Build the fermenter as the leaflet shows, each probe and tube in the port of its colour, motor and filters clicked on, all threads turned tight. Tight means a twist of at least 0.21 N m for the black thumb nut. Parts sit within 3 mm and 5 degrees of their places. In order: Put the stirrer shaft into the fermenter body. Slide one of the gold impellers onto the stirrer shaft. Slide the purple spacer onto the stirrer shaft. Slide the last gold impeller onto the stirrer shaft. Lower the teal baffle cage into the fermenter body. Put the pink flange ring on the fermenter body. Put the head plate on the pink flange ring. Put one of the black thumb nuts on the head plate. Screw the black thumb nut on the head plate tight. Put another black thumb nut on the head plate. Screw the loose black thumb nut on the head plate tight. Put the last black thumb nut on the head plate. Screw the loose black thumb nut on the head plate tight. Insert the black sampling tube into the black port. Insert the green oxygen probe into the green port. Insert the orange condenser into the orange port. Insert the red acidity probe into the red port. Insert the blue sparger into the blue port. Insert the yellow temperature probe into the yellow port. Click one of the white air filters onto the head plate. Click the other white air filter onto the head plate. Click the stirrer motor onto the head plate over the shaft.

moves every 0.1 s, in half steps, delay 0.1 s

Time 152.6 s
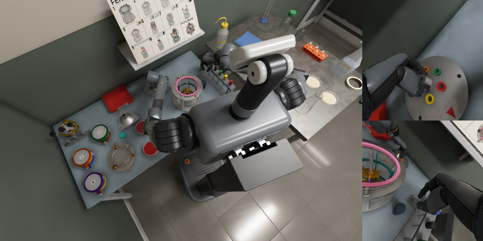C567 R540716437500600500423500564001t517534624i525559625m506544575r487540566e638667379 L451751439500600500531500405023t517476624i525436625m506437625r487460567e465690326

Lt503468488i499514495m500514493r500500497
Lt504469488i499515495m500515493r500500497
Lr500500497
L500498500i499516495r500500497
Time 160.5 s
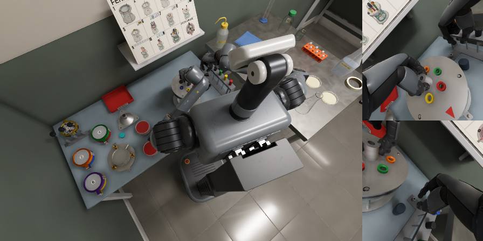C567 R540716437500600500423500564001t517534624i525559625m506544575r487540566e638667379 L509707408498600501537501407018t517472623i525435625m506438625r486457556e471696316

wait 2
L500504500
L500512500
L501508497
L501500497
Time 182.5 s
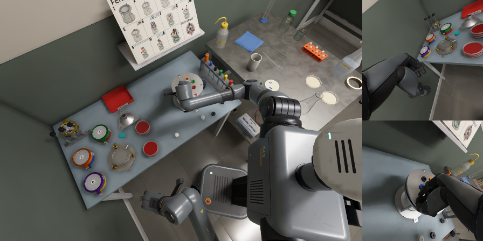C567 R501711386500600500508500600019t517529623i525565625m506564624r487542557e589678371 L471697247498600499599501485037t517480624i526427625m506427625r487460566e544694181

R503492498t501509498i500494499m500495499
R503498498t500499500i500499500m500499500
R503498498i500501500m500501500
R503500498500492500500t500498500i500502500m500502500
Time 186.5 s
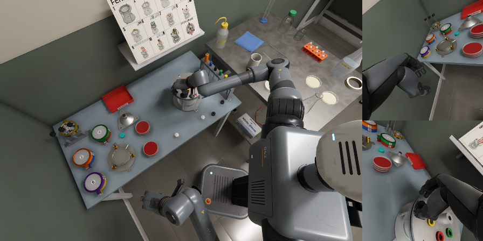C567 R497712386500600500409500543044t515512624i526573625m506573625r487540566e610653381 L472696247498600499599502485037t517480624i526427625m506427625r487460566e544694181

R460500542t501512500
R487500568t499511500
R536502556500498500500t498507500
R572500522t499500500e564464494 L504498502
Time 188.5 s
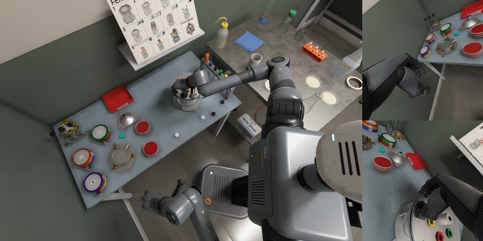C567 R496712386500600500409500542045t515512624i526573625m506573625r487540566e610651382 L472696247498600499599502485037t517480624i526427625m506427625r487460566e544694181

R460498542t502513500
R487500568t499513499
R536502556t498507499
R572500522t499500500
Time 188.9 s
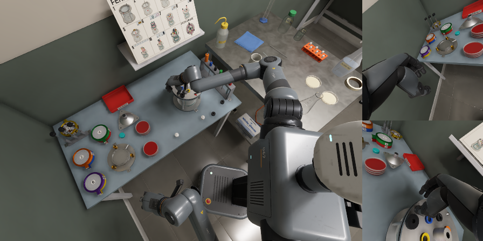C567 R490712394500600500409500542033t518523624i526573625m506573625r487540566e602652383 L471697247498600499599501485037t517480624i526427625m506427625r487460566e544694181

R562498484t499497500
R525496457t499496500e524498493
R484500449e491510501
R457502456e462518506
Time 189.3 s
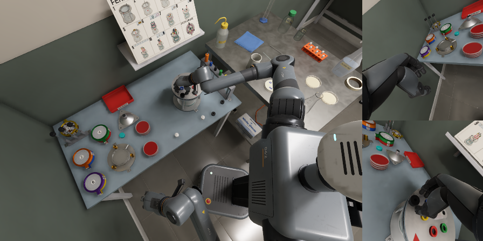C567 R501712390499600500409499542035t517521623i526573625m506573625r487540566e613649382 L472696247498600499599502485037t517480624i526427625m506427625r487460566e544694181

R447500478t502502500
R444500503t504509500
R459498541t502514500
R481500570t500514499
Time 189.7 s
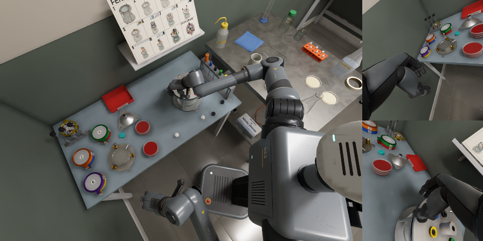C567 R492712386500600500409500542045t518512624i526573625m506573625r487540566e604653383 L472696247498600499599502485037t517480624i526427625m506427625r487460566e544694181

R496502556t498508499
Rt499500500
R504496502t499497500
Rt499496500
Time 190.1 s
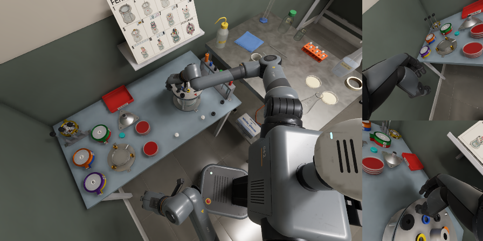C567 R490712396500600500409500542032t518524623i526573625m506573625r487540566e601651384 L472696247498600499599502485037t517480624i526427625m506427625r487460566e544694181

R498500497
Rt500498500
R505502501
R537502504
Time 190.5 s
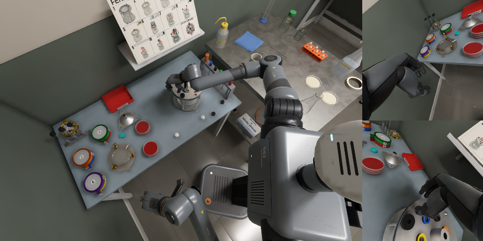C567 R490712395500600500409500542036t517521623i526573625m506573625r487540566e602651384 L471697247498600499599502485037t517480624i526427625m506427625r487460566e544694181

R568502501
R558500480
R525498460
R487500452
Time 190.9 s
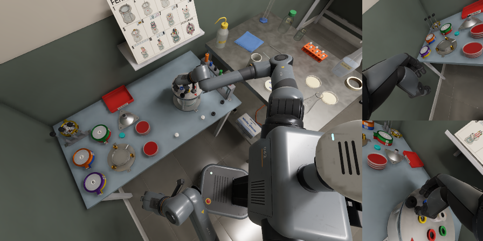C567 R501712393499600500409499542036t517520623i526573625m506573625r487540566e611648382 L472696247498600499599502485037t517480624i526427625m506427625r487460566e544694181

R460504456
R445500474t502503500
R443500502t504510500e448510510
R457500542t502514500 L497502499
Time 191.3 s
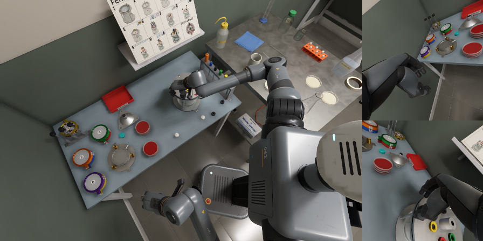C567 R493712385500600500409500542046t517511624i526573625m506573625r487540566e606652382 L472696247498600499599502485037t517480624i526427625m506427625r487460566e544694181

R488500570t500512499
R537502555t499504500
R571500521t499499500
R560496483t499497500 L504498500
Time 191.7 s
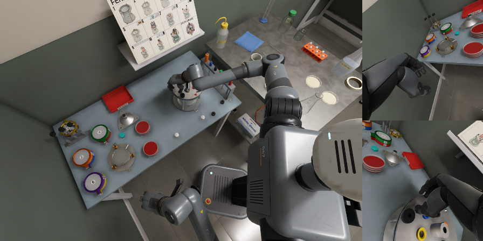C567 R495713396500600500409500542033t518524623i526573625m506573625r487540566e604649384 L471697247498600499599501485037t517480624i526427625m506427625r487460566e544694181

R525496457
R485502448 L496502498
R458504457t500499500
R446500476
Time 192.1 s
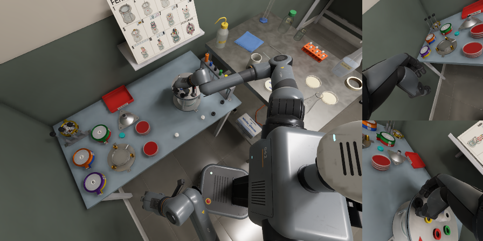C567 R499713388500600500409500542042t513515624i526573625m506573625r487540566e611649382 L472697247498600499599502485037t517480624i526427625m506427625r487460566e544694181

R443500502t505510500
R456500540t502515499
R485500569t500514499e487480510 L497500502
R536502556t499507499
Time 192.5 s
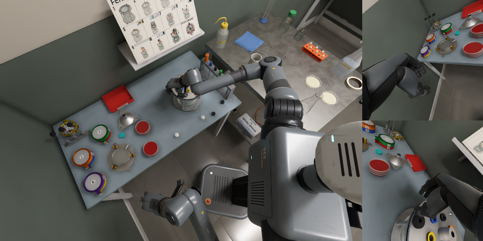C567 R489713391500600500409500542036t518521624i526573625m506573625r487540566e602652383 L471697246498600499599502485037t517480624i526427625m506427625r487460566e544694181

R570498523t499497500i500503500m500503500
R563496493t499493500i500504500m500504500 L504498500
R531496477t499492501
R494502485 L496502498
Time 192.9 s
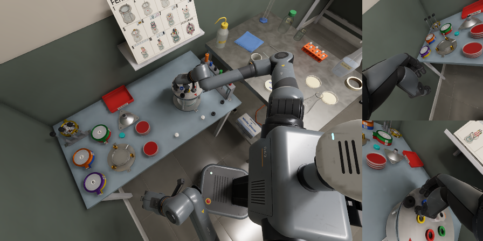C567 R500713395499600500409500542037t517521623i526575625m506575625r487540566e611646383 L472696247498600499599502485037t517480624i526427625m506427625r487460566e544694181

R473504498
R477502486
R491500466
R483498456t503503500 L503498498
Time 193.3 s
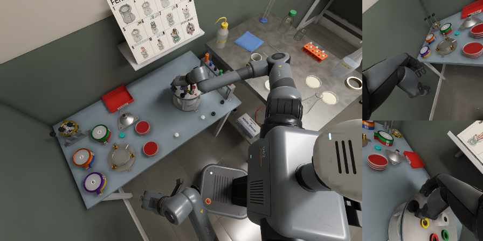C567 R498713392500600500409500542047t512514624i526577625m506577625r487540566e609647383 L471697248498600499599502485037t517480624i526427625m506427625r487460566e544694181

R472498456t507504500
R481498465t509509500
R503500477t508513499 L493504497
R529502501t503508499
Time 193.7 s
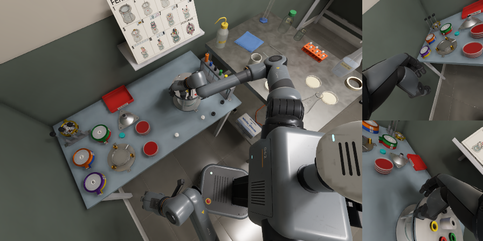C567 R495712385500600500409500542048t517512624i526577625m506577625r487540566e607651383 L472696247498600499599502485037t517480624i526427625m506427625r487460566e544694181

R544500527t499501500e536476495 L504498502
R530498543t497498501e521474499
R508500549t497497501e502482503 L501498502
R484500535
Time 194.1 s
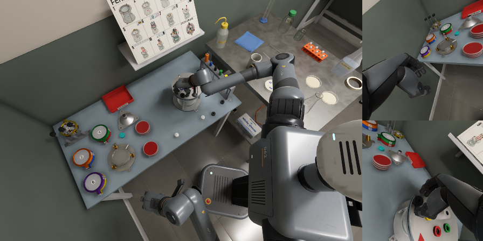C567 R501712390499600500409500542043t518518624i526577625m506577625r487540566e612647382 L472696247498600499599502485037t517480624i526427625m506427625r487460566e544694181

R471500515
R480500486
R490500464 L503500498
R483498456t503502500
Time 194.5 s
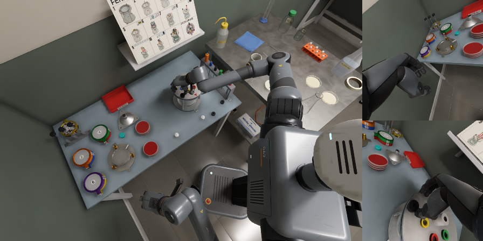C567 R498713393500600500409500542046t514515624i526577625m506577625r487540566e609647383 L471697247498600499599501485037t517480624i526427625m506427625r487460566e544694181

R472498456t507503500
R483498464t510508500
R503498475t509513500 L492502495
R528502500t505510499
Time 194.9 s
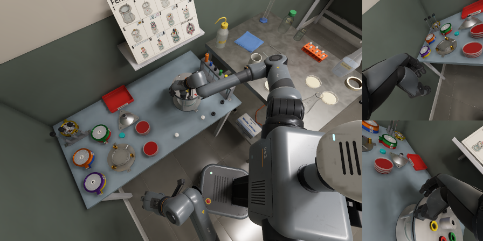C567 R495713384500600500409500542046t518514624i526577625m506577625r487540566e607650383 L472697247498600499599502485037t517480624i526427625m506427625r487460566e544694181

R541500527t499502500 L502498503
R530498543t497498500e519474500 L505498504
R510500548
R498500532
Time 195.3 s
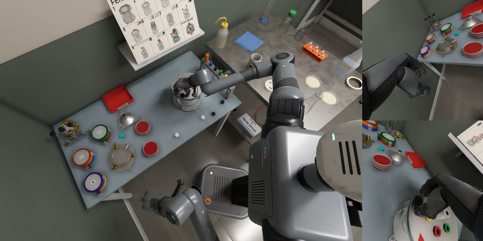C567 R501713390500600500409500542042t518518623i526577625m506577625r487540566e612646382 L472696247498600499599502485037t517480624i526427625m506427625r487460566e544694181

L496502500
hold
R501500497 L503498498
hold
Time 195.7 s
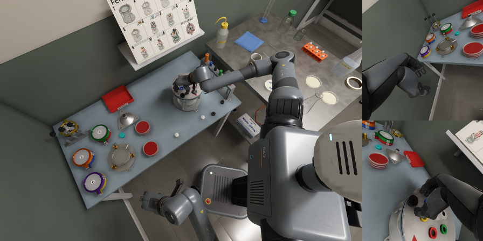C567 R501713393500600500409500542043t517517623i526577625m506577625r487540566e612645383 L471697247498600499599502485037t517480624i526427625m506427625r487460566e544694181

hold
hold
hold
R498500501 L500500500
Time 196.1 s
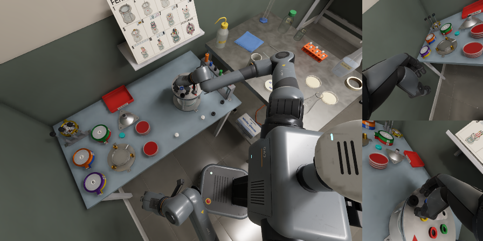C567 R501713393500600500409500542043t517517623i526577625m506577625r487540566e612645383 L471697247498600499599502485037t517480624i526427625m506427625r487460566e544694181

hold
R499500498
hold
hold
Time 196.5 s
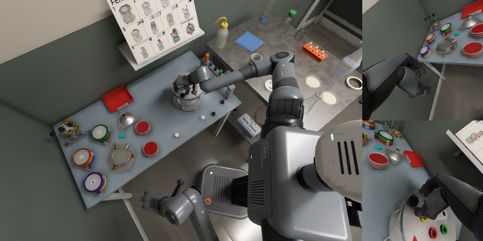C567 R501713393500600500409500542043t517517623i526577625m506577625r487540566e612645383 L471697247498600499599502485037t517480624i526427625m506427625r487460566e544694181

R500500500
R492500502
R481500507
R479500496
R486500473
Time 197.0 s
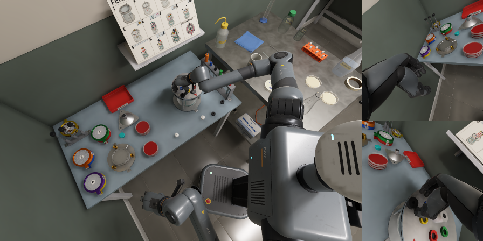C567 R499713393500600500409500542044t517517623i526577625m506577625r487540566e610646383 L472696247498600499599502485037t517480624i526427625m506427625r487460566e544694181

R485498460
R474498457
R475498459t509506501
R491498466t511513501 L494504494
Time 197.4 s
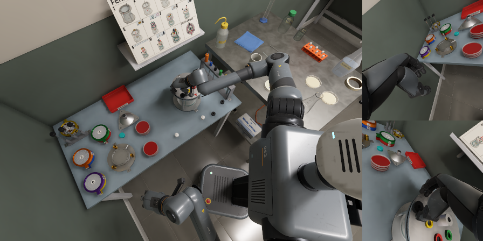C567 R497713388500600500409500542054t510507623i526577625m506577625r487540566e607648383 L472696248498600499599502485037t517480624i526427625m506427625r487460566e544694181

R518500487500480500500t504504500i500499500m500499500
R542502512499442498500t500511498i499491499m500491498r500500499e528406511
R542498519500438500500t500522495i499485497m500485496r500500497e513392513 L505496504
R521496511501468502500t498504500i500497500m500496500r500500501e501438506 L505496504
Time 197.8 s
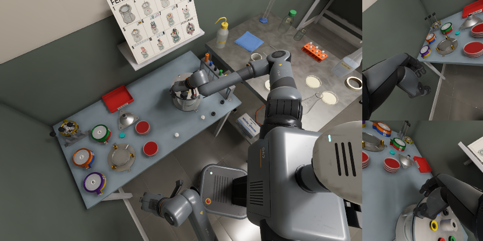C567 R499713385501600500403501522043t518516624i526575625m506575625r487540566e609641384 L471697246498600499599501485037t517480624i526427625m506427625r487460566e544694181

R504498502t499496501i500498501m500498501
Rt499500501i500501501r500500502
R497502499500500500500t502523493i499489497m500490496r500500498
Rt504543483i498480493m500481492r500500497
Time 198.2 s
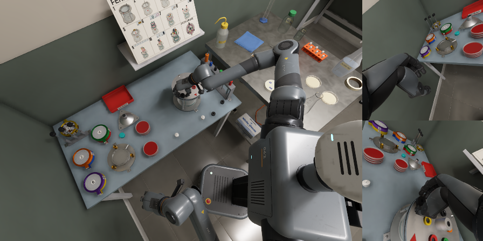C567 R502713386500600500400500509030t517522623i526569625m506569624r487540567e610633385 L472696247498600499599502485037t517480624i526427625m506427625r487460566e544694181

R500498500t499498501i500498501m500498501r500500501
Rt500508499i500498500m500497500r500500501 L500500500
Rt502525491i499488496m500488495r500500499
Rt505543478i498480491m500481490r500500497
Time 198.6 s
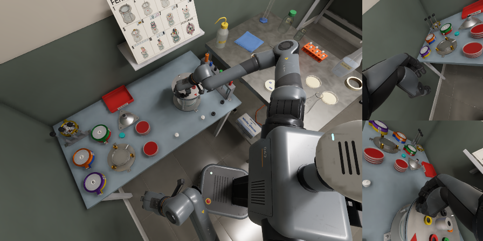C567 R502713386500600500400500509022t517526623i525565624m506565624r487540566e610633385 L472696247498600499599502485037t517480624i526427625m506427625r487460566e544694181

Rt506544477
Rt506545476i498479492m500479490r500500497
Rt506544477r500500497
hold
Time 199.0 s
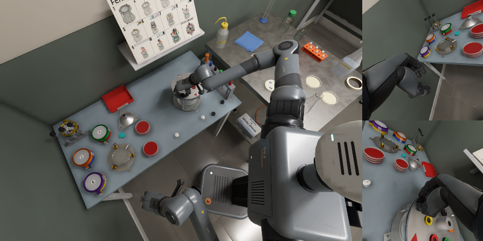C567 R502713386500600500400500509018t518529623i525563623m506564623r487540563e610633385 L472696247498600499599502485037t517480624i526427625m506427625r487460566e544694181

Rr500500497
R497500502500508500500
R498500504500522500500
R498500504500534500500r500501498
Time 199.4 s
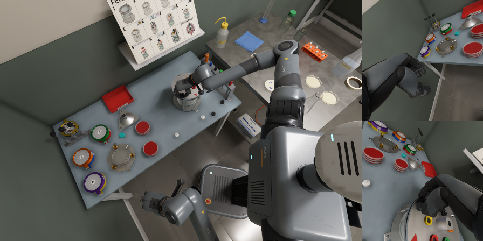C567 R502713386500600500401500511017t518529623i525562624m506563623r487540559e610634385 L472696247498600499599502485037t517480624i526427625m506427625r487460566e544694181

R498500504500538500500
R498500504500538500500
R498498504501538502500r500501499
R498498504501538502500
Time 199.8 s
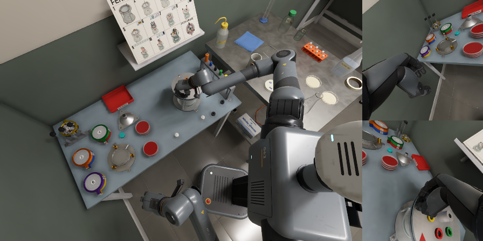C567 R501713386500600500407500536018t518529623i525562624m506564623r487541557e612644383 L472696247498600499599502485037t517480624i526427625m506427625r487460566e544694181

R498500504500538500500
R498498504500538500500
R498498504500538500500
R498500504500536500500
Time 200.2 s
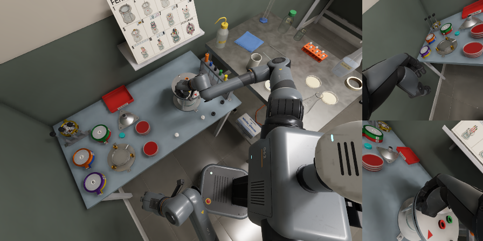C567 R501713386500600500421500561018t518529623i525562624m506564623r487542557e611653381 L471696247498600499599502485037t517480624i526427625m506427625r487460566e544694181

R498500504500536500500e477522497
R498498504500530500500
hold
hold
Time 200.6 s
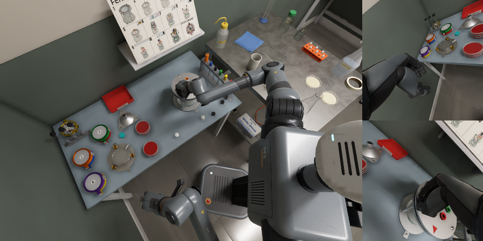C567 R501713386500600500438500579017t517529623i525562624m506563623r487542557e606658380 L471696247498600499599502485037t517480624i526427625m506427625r487460566e544694181

hold
R500500504501516502500
R500500504500532500500
R500500504500538500500
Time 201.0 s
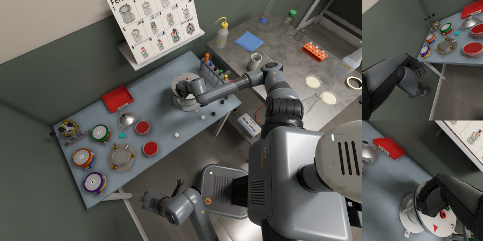C567 R501713386500600500443500582017t517529623i525562624m506563623r487542557e606659380 L472697247498600499599502485037t517480624i526427625m506427625r487460566e544694181

R500500504500538500500
R500500504500538500500
R500500504500536500500
R502500503500522500500e480510498
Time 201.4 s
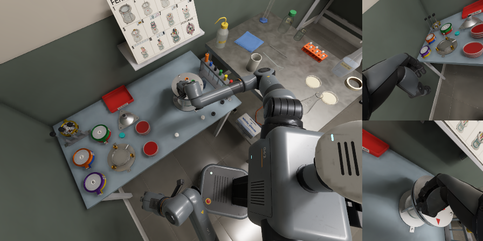C567 R501713386500600500464500593017t517529623i525562624m506563623r487542557e599666378 L471697247498600499599502485037t517480624i526427625m506427625r487460566e544694181

hold
R501500502500502500500
hold
R501500502500504500500
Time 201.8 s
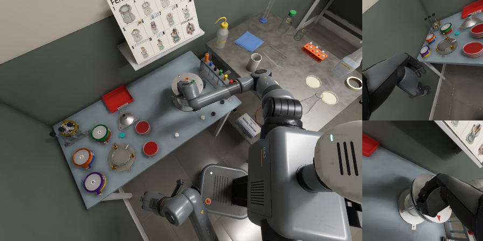C567 R501713386500600500477500597017t517529623i525562624m506564623r487542557e597667378 L471697247498600499599502485037t517480624i526427625m506427625r487460566e544694181

R502500503500516500500
R502500503500530500500
R502500503500536500500
R502500503500538500500
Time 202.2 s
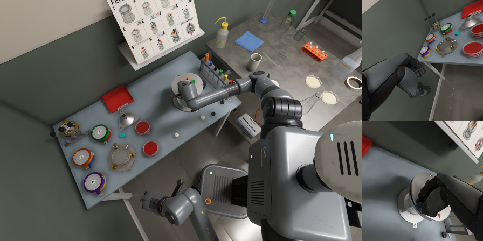C567 R501713387500600500488500599017t517529623i525562624m506564623r487542557e594670376 L471697247498600499599502485037t517480624i526427625m506427625r487460566e544694181

R504500502500538500500
R504500502499534498500
R503500501499522498500
R503500501
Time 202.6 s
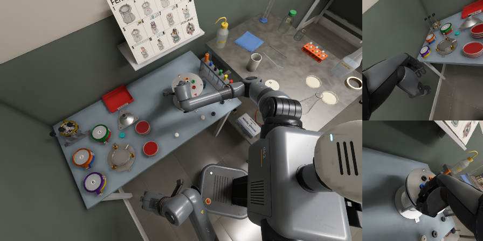C567 R501713387500600500515500599017t517529623i525562624m506563623r487542557e587675373 L471697247498600499599502485037t517480624i526427625m506427625r487460566e544694181

hold
hold
R501500502500498500500t504535485i499485494m500483492r500501500
R501500502500494500500t501513497i500495499m500494498r500501500
